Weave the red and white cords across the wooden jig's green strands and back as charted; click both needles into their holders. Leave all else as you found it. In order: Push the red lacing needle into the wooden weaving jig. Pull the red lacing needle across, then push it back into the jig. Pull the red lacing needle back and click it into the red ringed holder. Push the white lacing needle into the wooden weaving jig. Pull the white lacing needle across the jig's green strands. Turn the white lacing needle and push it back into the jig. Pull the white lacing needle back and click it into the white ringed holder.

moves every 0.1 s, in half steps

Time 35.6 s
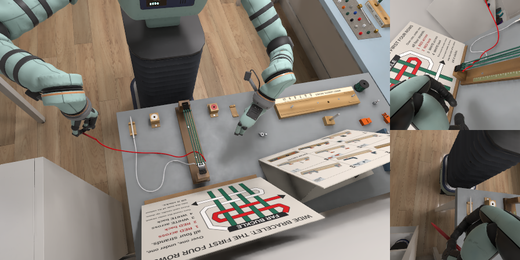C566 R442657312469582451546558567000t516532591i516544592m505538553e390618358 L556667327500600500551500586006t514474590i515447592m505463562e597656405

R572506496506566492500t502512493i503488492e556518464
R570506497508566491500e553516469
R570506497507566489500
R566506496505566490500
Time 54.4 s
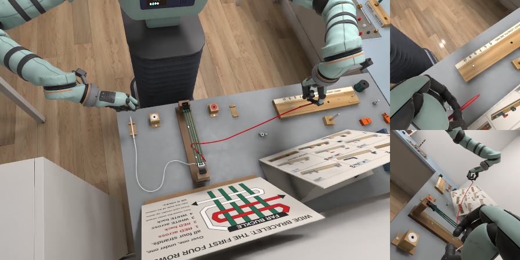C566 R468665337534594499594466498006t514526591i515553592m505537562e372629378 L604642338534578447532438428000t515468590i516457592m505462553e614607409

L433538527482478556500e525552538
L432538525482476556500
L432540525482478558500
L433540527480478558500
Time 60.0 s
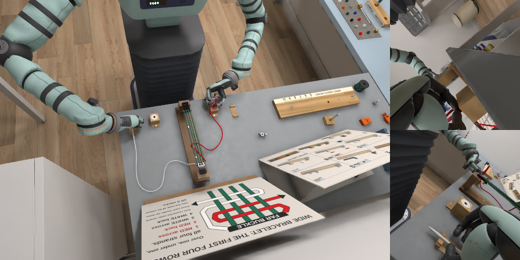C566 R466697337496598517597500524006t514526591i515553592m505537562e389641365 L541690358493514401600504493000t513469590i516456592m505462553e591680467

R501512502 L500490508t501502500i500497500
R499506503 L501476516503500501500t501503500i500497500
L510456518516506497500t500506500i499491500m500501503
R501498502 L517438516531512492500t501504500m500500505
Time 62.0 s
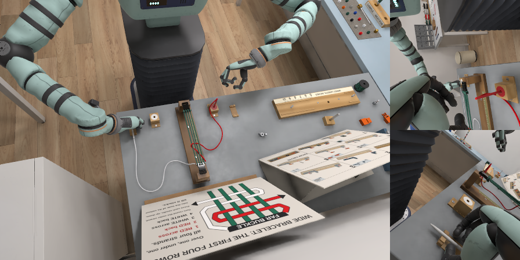C566 R466699337496598517597500524006t514526591i515553592m505537562e389642365 L550664361483571432597500476007t515475590i515447591m505464562e622638442

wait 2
Rt500504500i500495500
hold
Ri501495500
Rt500503500i501494500
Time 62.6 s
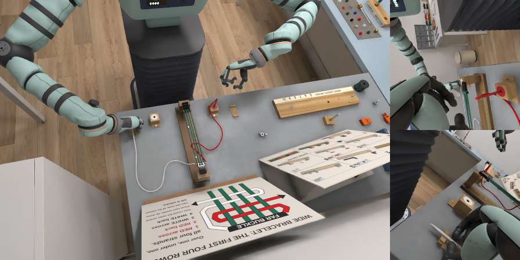C566 R466699337496598517597500524001t514529591i515549592m505537562e389642365 L550664361483571432597500476007t515475590i515447591m505464562e622638442

Ri501495500
Rt500503499i500495499
Rt500504500i500497499
Rt500501499
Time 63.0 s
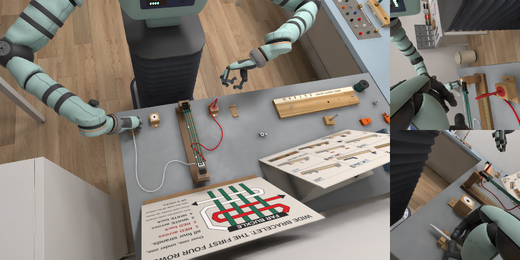C566 R466699337496598517597500524000t514531591i516544592m505537562e389642365 L550664361483571432597500476007t515475590i515447591m505464562e622638442

Rt501505497i501494496m500500498
Rt501509494i502490493m500500497
Rt502510494i503489493
Rt502511494m500500497
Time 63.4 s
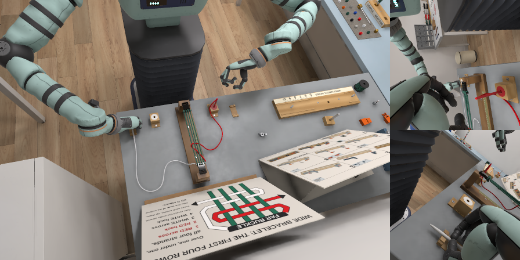C566 R466699337496598517597500524000t515532590i516543592m506537560e389642365 L550664361483571432597500476007t515475590i515447591m505464562e622638442

Ri502489493
Rm500500497
hold
hold
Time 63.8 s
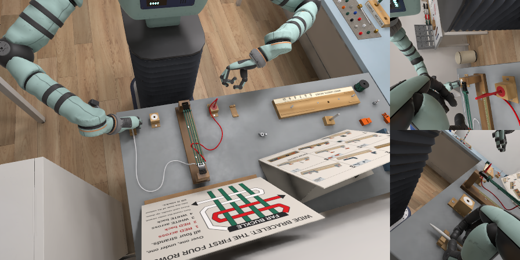C566 R466699337496598517597500524000t515532590i516543592m506537556e389642365 L550664361483571432597500476007t515475590i515447591m505464562e622638442

Rm500500498
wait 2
R499490503m500500498 L502496499509500495500
R499480503 L505492494522500489500
R506462500496506501500 L508488487536498482500
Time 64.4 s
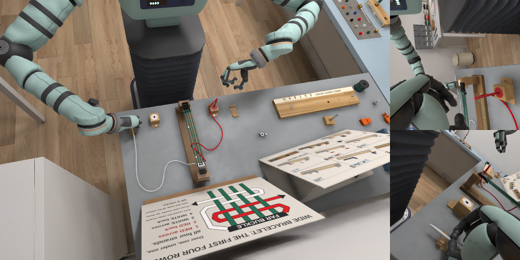C566 R466697337496599517597500524000t515532590i516543592m506537554e388641365 L550663361485576437597498476007t515475590i515447591m505464562e622636438

R516444497490516503500 L512484479549496474500
R529428491483532507500 L514484477556496470500
R543422489480548510500 L512484477556498470500
R548436487488556508500 L510486478552494473500
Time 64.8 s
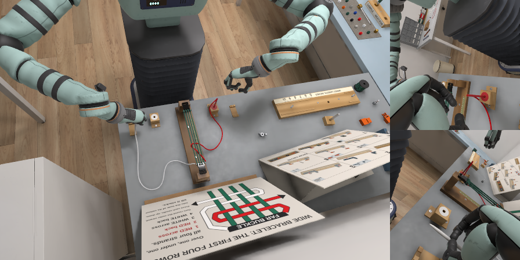C566 R472683335493600507600507500000t515532590i516543592m506537553e387632362 L554661357504596472596489475007t515475590i515447591m505464562e618624417

R546460486501556502500 L508492479547488477500
R541486485513556496500 L506498477530470489500
R537508484521558493500 L502502479509448501500
R536518487525558492500 L500504481499436509500
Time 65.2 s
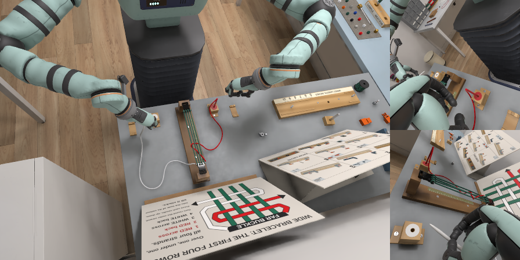C566 R481680331498599517591509459000t515532590i516543592m506537553e392630358 L555662352515599498599485494007t515475590i515447591m505464562e613619408

R536520489527558492500i502489492m500501499 L500506481495434510500
R536520487527558492500 L497510478494434508500
R535522485527558492500 L495510476494434508500
R533522485526556490500 L493510479495434510500
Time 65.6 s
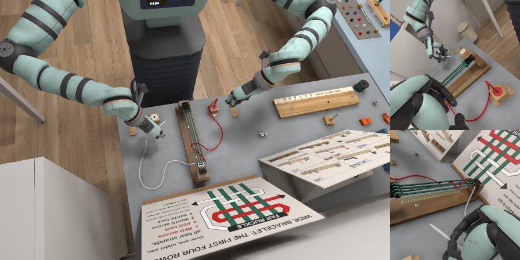C566 R490685328515593534566517427000t515532590i516543592m506538552e398635356 L555664347508600501590492544007t515475590i515447591m505464562e616620413

R533522485526556490500 L495510478495434510500
R534520489524554490500 L494508481496440508500
R536518495523546487500 L495506485496446508500
R534516500517530480500 L497506490495460506500
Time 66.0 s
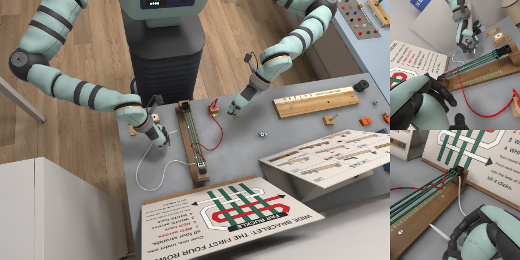C566 R499690326537583542536529411000t515532590i516543592m506538552e404640355 L553667342501600501561498579007t515475590i515447591m505464562e617620415

R531512505509512476500 L498502494497476503500
R525508507504502480500 L497498497499488503500
R516504505502500487500
R508500504502500493500
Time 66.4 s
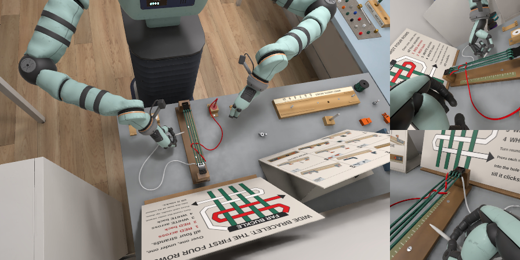C566 R505692327551574544535529411000t515532590i516543592m506538552e405646357 L553667341499600500551501586007t515475590i515447591m505464562e617621415

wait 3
L499498503
hold
R499498503
hold
hold
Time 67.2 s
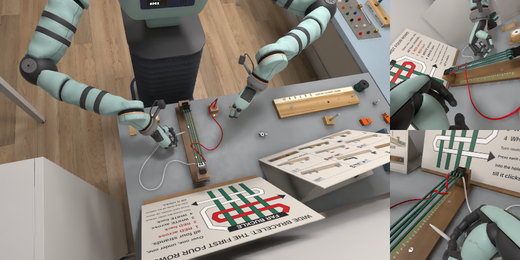C566 R505692327551574544535529411000t515532590i516543592m506538552e405647357 L553667341499600500552501586007t515475590i515447591m505464562e617621415

hold
hold
R510498505503500489500
R519500509504500480500
R517500507503500482500
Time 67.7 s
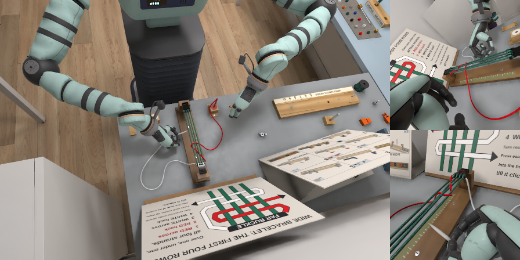C566 R508692328558568546538527412000t515532590i516543592m506538552e405649358 L553667341499600500552501586007t515475590i515447591m505464562e617621415

R512498505503500489500
R508494504503500489500
R503490503501500489500
R499488503500500494500
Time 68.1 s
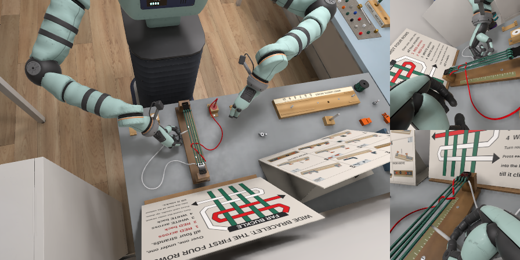C566 R509691328563563547540526412000t515532590i516543592m506538552e405652359 L553667341499600500552501586007t515475590i515447591m505464562e617621415

R499484503
R503484503
R508488504
R509488503
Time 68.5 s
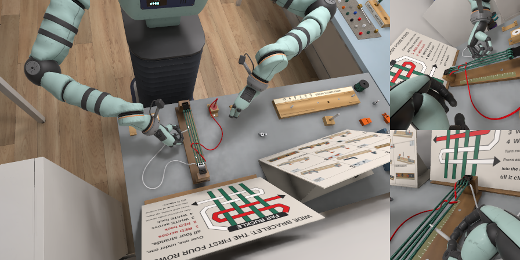C566 R510689328563562547540526412000t515532590i516543592m506538552e405651359 L553667341499600500552501586007t515475590i515447591m505464562e617621415

R509488503
R508490504
R503492503499500503500
R499492503498500513500
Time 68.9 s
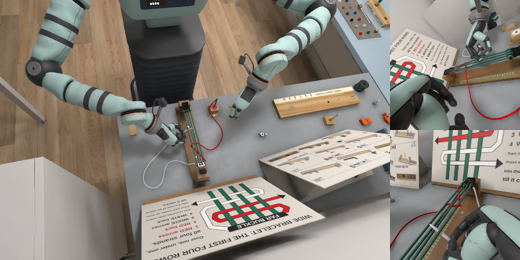C566 R512688329561564546540526412000t515532590i516543592m506538552e406651358 L553667341499600500552501586007t515475590i515447591m505464562e617621415

R497490503495500525500
R496490501492500530500
R494490500491500532500
R494490500492500534500
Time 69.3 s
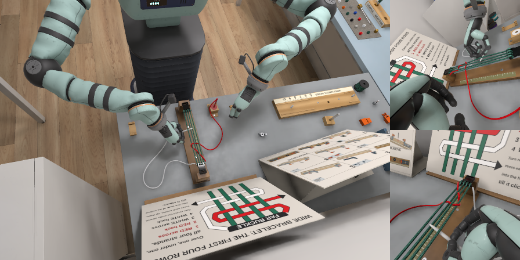C566 R510687328545578542533529410000t515532590i516543592m506538552e410644353 L553667341499600500552501586007t515475590i515447591m505464562e617621415

R494488502492500534500
R494488502492500534500
R496488501492500534500
R496488501492500534500
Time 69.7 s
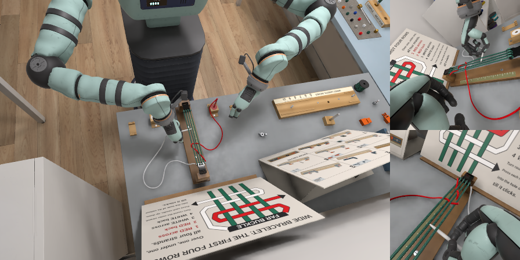C566 R509685328524590537525531408000t515532590i516543592m506538552e417636348 L553667341499600500552501586007t515475590i515447591m505464562e617621415

R498488501492498534500
R501488502490498536500
R501488502490500536500
R503490503490500536500
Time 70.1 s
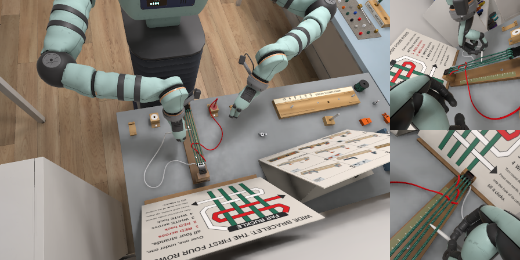C566 R508684328499595531517531406000t515532590i516543592m506538552e428627345 L553667341499600500552501586007t515475590i515447591m505464562e617621415

R508492504490500536500
R513490507492500536500t501510494
R514490506493500531500
R509494503497500509500
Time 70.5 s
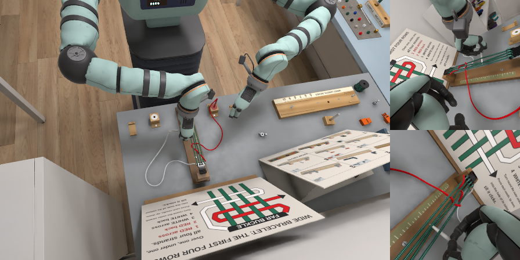C566 R510682328476594526510529405000t515532590i516543592m506538552e443620344 L553667341499600500552501586007t515475590i515447591m505464562e617621415

R503500503502500485500
R497506503508500470500
R494508502510500465500
R494508502510500464500
